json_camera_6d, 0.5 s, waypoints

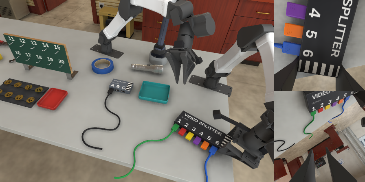R 160 -37 703, -24 96 -15, 81 12 -57, 25. L 308 187 690, -19 62 76, 63 -52 58, 70. Camera 1419, 2 -72 -69
{"right": {"position": [0.160, -0.037, 0.703], "rotation": [0.527, 0.258, 0.809, 0.815, 0.116, -0.568], "gripper": 0.025}, "left": {"position": [0.308, 0.187, 0.690], "rotation": [-0.750, -0.592, 0.294, 0.633, -0.516, 0.577], "gripper": 0.070}}

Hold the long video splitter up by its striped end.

{"right": {"position": [0.161, -0.037, 0.703], "rotation": [0.528, 0.259, 0.809, 0.815, 0.114, -0.569], "gripper": 0.025}, "left": {"position": [0.307, 0.150, 0.663], "rotation": [-0.772, -0.441, 0.458, 0.634, -0.491, 0.597], "gripper": 0.060}}
